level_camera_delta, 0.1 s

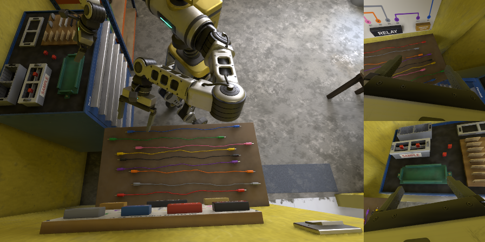R -468 631 587, -68 71 -17, -25 -1 97, 110. L -179 631 239, -29 71 -64, -91 0 42, 110. Base. Camera 952, 0 93 36, 100 0 0

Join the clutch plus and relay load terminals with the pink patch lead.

R501499500500500500500 L502499501500500500500 B510500490
